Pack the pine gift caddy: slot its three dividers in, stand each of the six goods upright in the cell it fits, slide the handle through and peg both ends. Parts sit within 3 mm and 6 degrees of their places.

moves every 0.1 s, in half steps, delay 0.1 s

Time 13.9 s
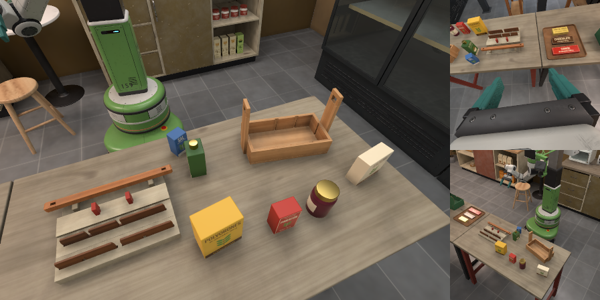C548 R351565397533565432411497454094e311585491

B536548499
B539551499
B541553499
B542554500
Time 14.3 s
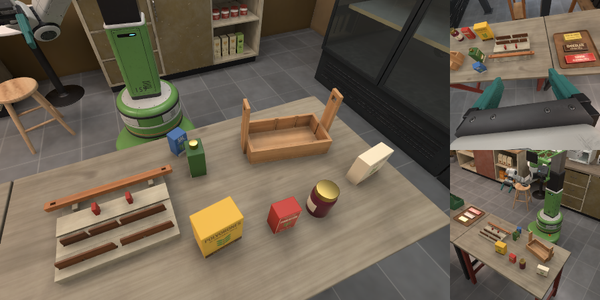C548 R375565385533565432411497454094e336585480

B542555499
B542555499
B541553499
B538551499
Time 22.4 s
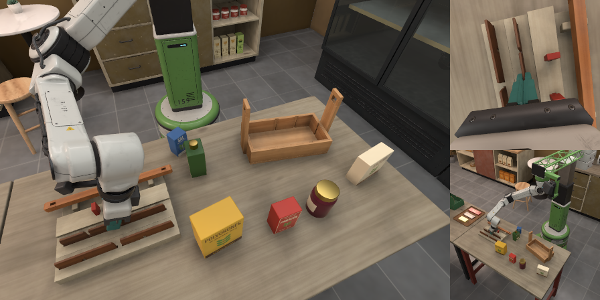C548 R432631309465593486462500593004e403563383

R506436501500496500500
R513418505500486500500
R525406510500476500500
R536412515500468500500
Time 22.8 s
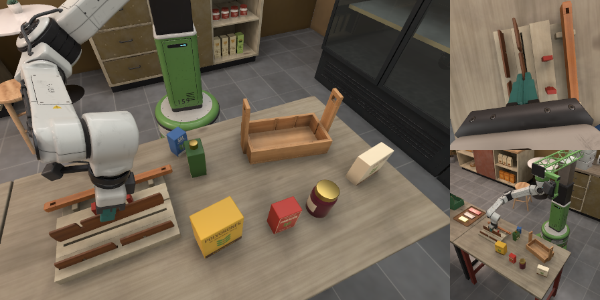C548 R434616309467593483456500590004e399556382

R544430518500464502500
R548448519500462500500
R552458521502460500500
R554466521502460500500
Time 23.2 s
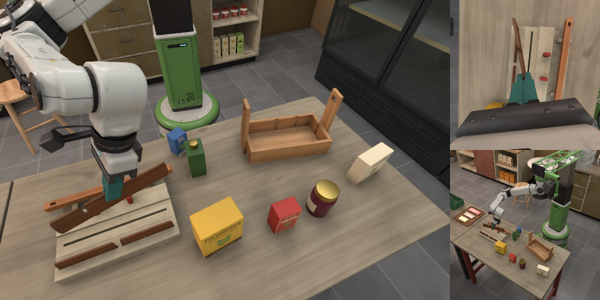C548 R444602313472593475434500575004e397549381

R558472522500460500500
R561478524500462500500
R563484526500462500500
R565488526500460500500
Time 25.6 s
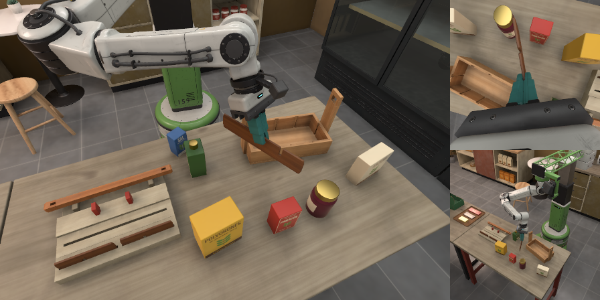C548 R525602348528593476437499422004e426547359

R560510534500460498500
R558510537500462500500
R558508539500462500500
R554506543500460500500
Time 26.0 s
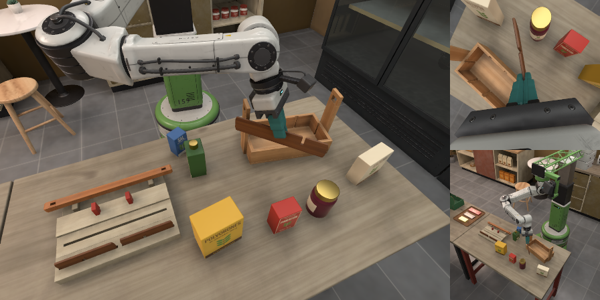C548 R537604355534593485462499407004e436548355

R551508547500460500500
R543508554500462500500
R534506561502462500500
R517508575502462500500
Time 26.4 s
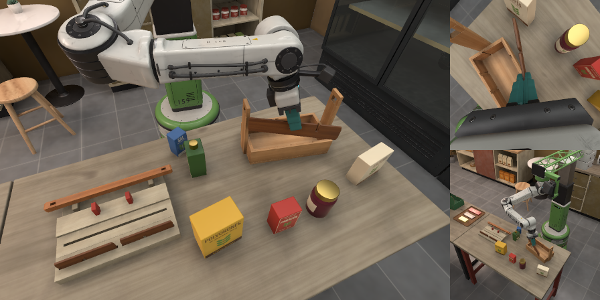C548 R548606366536593496490499400004e446548353

R502512584500464498500
R493528575500472498500
R491546555500482500500
R493548533500490502500
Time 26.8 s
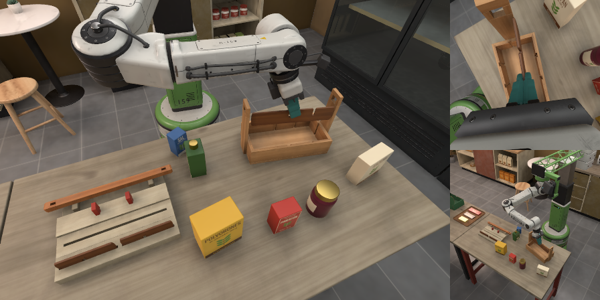C548 R548611381537593505513499401004e448552354

R496538517
R498522504500498500500
hold
hold
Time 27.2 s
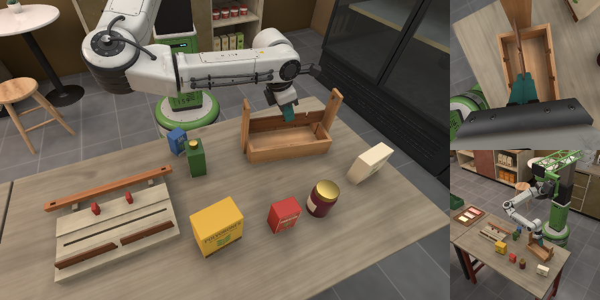C548 R548618384536593506517499401004e448555355

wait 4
R500498500
hold
hold
hold
R498506500502500500500
R496512500
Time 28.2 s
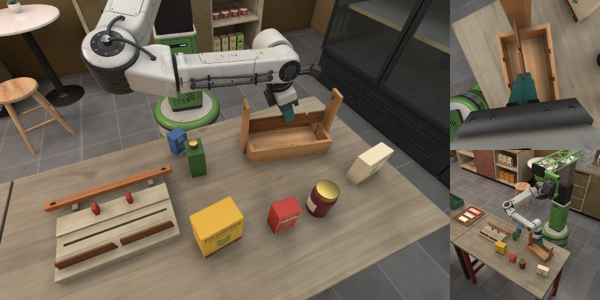C548 R548618384536593506517500401004e448555355

R498518500
R500520500
R500522500e495520509
R498524500e495520509
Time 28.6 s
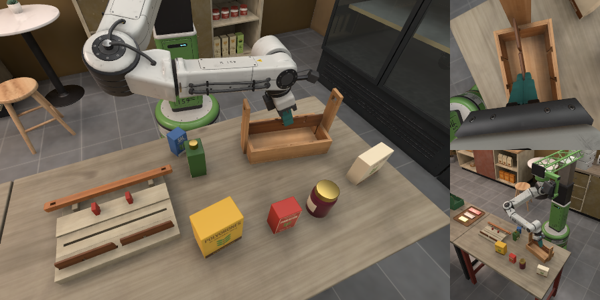C548 R547622384537593507517500401004e447558356

R498530500
R500534500
R500532500
R500528500
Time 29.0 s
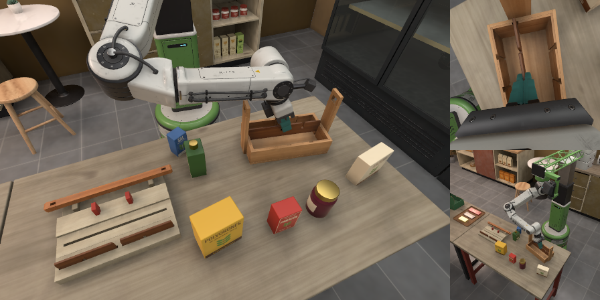C548 R547629384536593507517500401004e447561358

R500522500
R500516500
R500508500
hold
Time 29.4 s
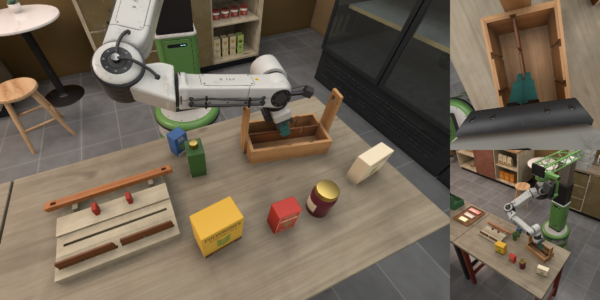C548 R547632384537593507517500401004e447563358

hold
R500502500500500500513
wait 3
R500500500
hold
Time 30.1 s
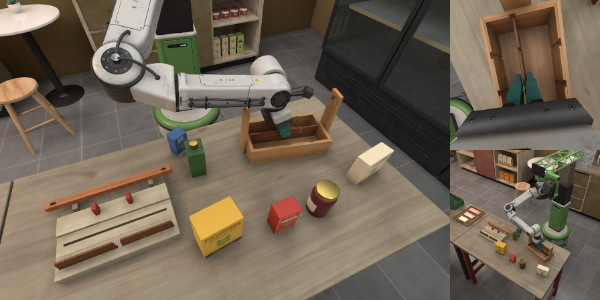C548 R547633384537593507517500401017e447563358

hold
hold
R494484501
R486466499500500500503
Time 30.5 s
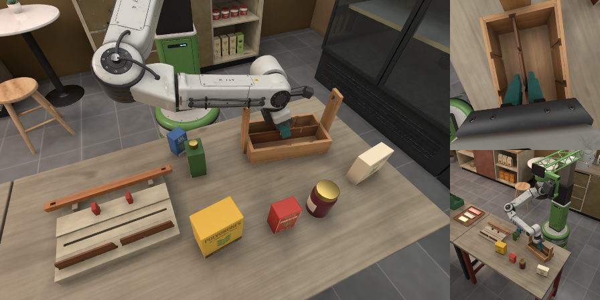C548 R547632384537593507517500401017e447562358

R475438494
R467418495
R461402492
R459398492
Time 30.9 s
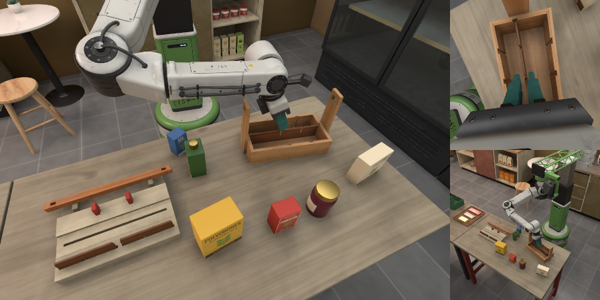C548 R541618383537593506517500401020e440553356

R455396490
R450400485500500502500
R439414472496500504500
R426432457493500509500e429440517
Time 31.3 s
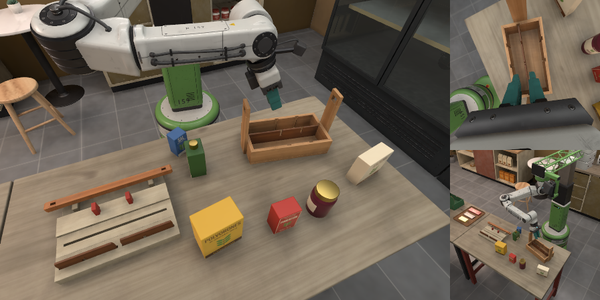C548 R531597380536593506517500401020e429538356

R414454440485500511500
R409474428477502516500
R410490424470504519500
R414500424466504519500
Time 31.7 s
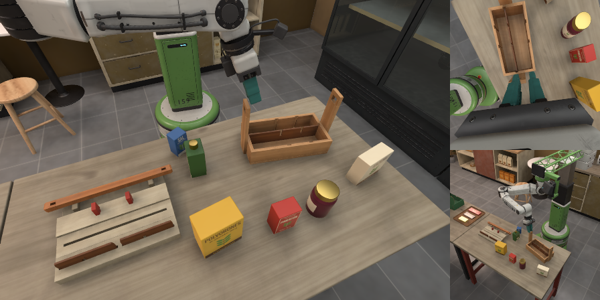C548 R513588367527596493516488402020e414526362

R414510422466502519500
R414516420468502519500
R414520420476500518500
R414524422483498516500
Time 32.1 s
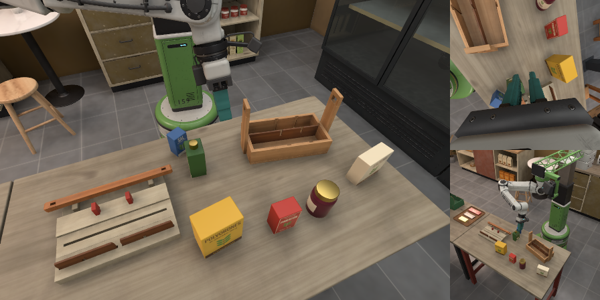C548 R495591351514594470518468407020e404518368

R414526422489498513500
R416528424493496513500
R416528426497496512500
R416528426499494510500
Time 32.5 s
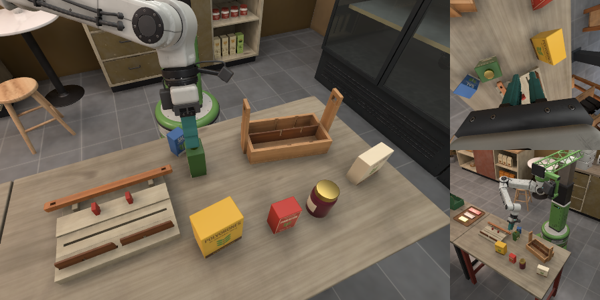C548 R477597335505593464524464410020e396517376

R417528428505494508500
R417528430513494507500
R419530431520492504500e490522505
R419532433528492501500e502534496
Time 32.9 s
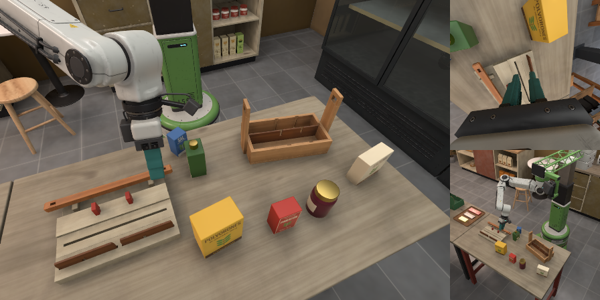C548 R459603319501595470530471409020e393519379

R419532433532492501500e513536485
R419530433532492501500e529540469
R421536433526492501500
R423542435518494502500
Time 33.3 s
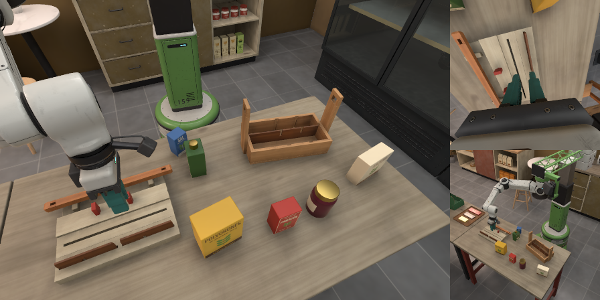C548 R441610305502600493535493407020e398527374

R432556442511496505500
R443562451
R465556469
R483542486498498502500
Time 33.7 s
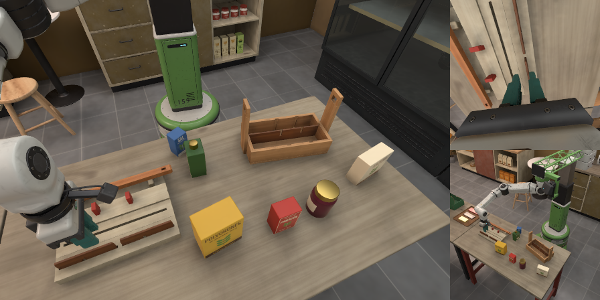C548 R428621294501600501537501407020e406537369

R495522494
R498508498
hold
hold
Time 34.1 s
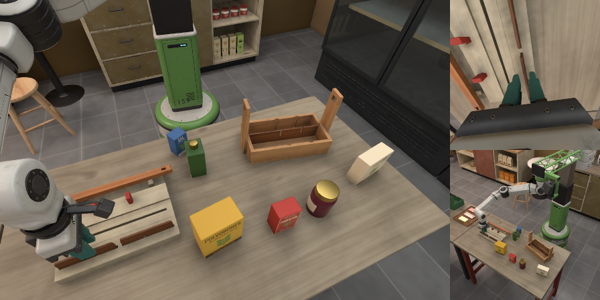C548 R427626293500600500538500408020e407539368

R498514500
R496528500498502500480
R498538502
R500534502
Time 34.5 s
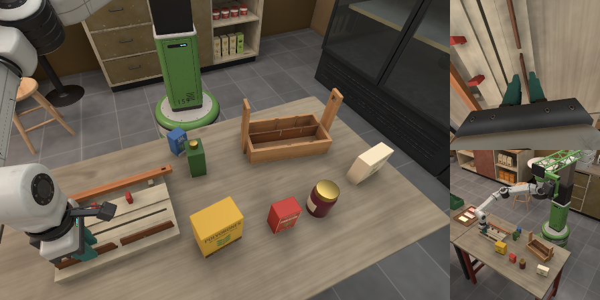C548 R426631293500600499537499407020e408542368

R500522500
hold
hold
hold
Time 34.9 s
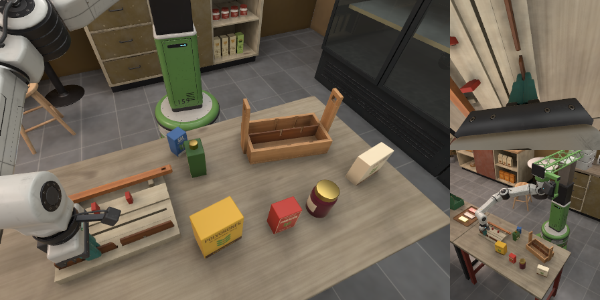C548 R427634293500600499537499407004e409544368

hold
R500484500
R500468500
R502450502
R507438505502502500500
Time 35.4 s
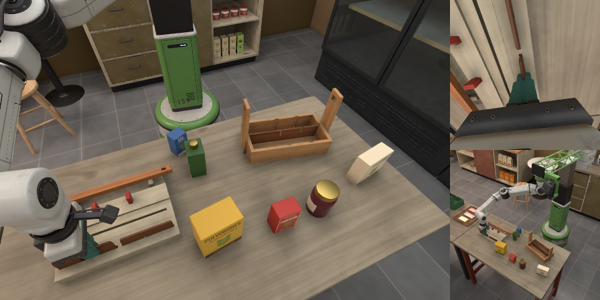C548 R427629293500600499537499407004e407540368

R517420510500508500500
R534410517498514500500
R553416525494520501500
R565432532488526501500
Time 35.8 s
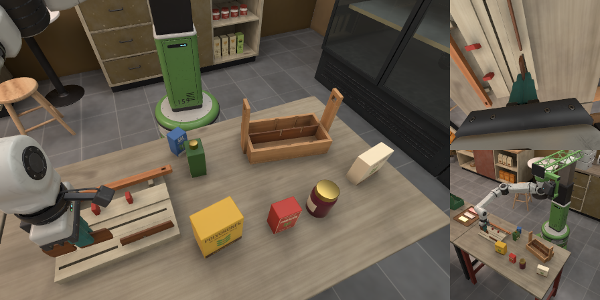C548 R432612296499600498530498405004e402528371

R572450533482530500500
R574464533480530498500
R574474533477528494500
R573480531475528492500
